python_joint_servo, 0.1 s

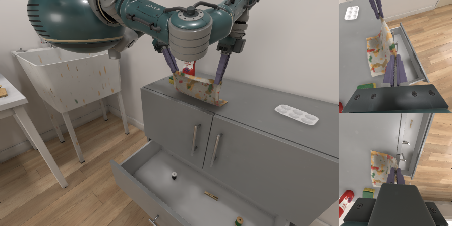R joints -35 70 54 107 84 -112 91, 202 -435 928, -1 9 -100, -100 -2 1, 4. L joints 53 -18 -65 84 62 -76 162, 200 -250 929, -20 -65 -73, -97 25 4, 4. Torso joints 517. Camera -300 -614 1114, 67 51 -54, 62 -79 1
right.servo_j([-0.607, 1.228, 0.951, 1.861, 1.473, -1.957, 1.595])
right.gripper.move(0.004)
left.servo_j([0.929, -0.321, -1.141, 1.465, 1.088, -1.333, 2.825])
left.gripper.move(0.004)
torso.move(0.517)

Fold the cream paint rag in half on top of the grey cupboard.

right.servo_j([-0.684, 1.137, 1.037, 1.942, 1.434, -1.874, 1.585])
right.gripper.move(0.000)
left.servo_j([0.916, -0.315, -1.146, 1.442, 1.074, -1.307, 2.811])
left.gripper.move(0.000)
torso.move(0.518)
